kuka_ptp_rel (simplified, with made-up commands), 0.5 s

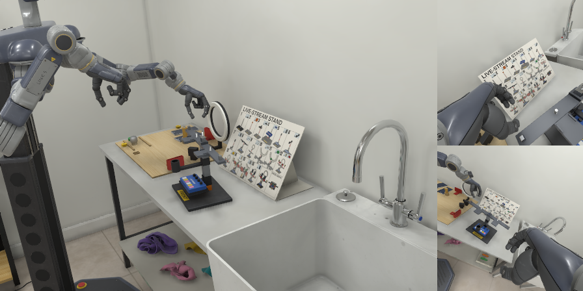R joints 87 75 -42 110 104 -103 2, 346 -331 496, -8 16 -98, 91 42 0, 35, tips 15 22 125, 23 71 125, 7 72 125, -10 41 66, -22 39 59. L joints 54 63 -85 95 44 -60 58, 572 180 276, 6 -30 -95, -99 -17 -1, 32, tips 15 -23 124, 24 -71 125, 6 -71 125, -10 -40 66, -21 -39 59. Torso joints 741. Base. Camera 672 -1642 828, -1 93 -36, 100 -2 -8

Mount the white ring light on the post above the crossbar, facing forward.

R: PTP_REL {A1 -0.03, A2 0.03, A3 0.00, A4 -0.08, A5 -0.01, A6 0.00, A7 -0.03}
R: GRIP(35.6)
L: PTP_REL {A1 9.63, A2 1.86, A3 3.31, A4 -7.35, A5 12.72, A6 5.73, A7 -12.69}
L: GRIP(32.6)
